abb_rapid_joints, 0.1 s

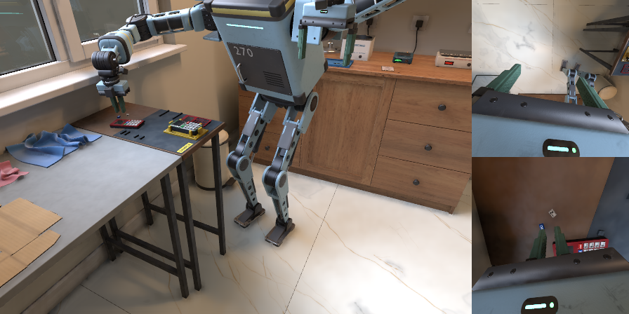R joints 108 57 -93 90 -96 85 0, 514 -390 801, -10 -6 -99, -54 84 0, 17. L joints 32 117 13 117 122 -92 30, 366 415 1094, 0 0 -100, 0 -100 0, 110. Torso joints 386. Base. Camera 1106 766 1288, -64 -56 -52, -65 76 -3
T_ROB_R: MoveAbsJ [107.6,57.3,-93.1,89.8,-95.7,84.7,0.4], vmax, fine, tool0;
T_ROB_R: g_MoveTo 17.2;
T_ROB_L: MoveAbsJ [32.2,117.2,13.2,116.9,121.8,-91.8,29.7], vmax, fine, tool0;
T_ROB_L: g_MoveTo 110.0;
Set_torso [385.7];
Set_base [0.0,0.0,0.0];

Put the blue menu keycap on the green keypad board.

T_ROB_R: MoveAbsJ [106.8,57.4,-93.3,87.0,-96.5,83.9,-2.8], vmax, fine, tool0;
Set_base [-0.1,0.0,0.0];
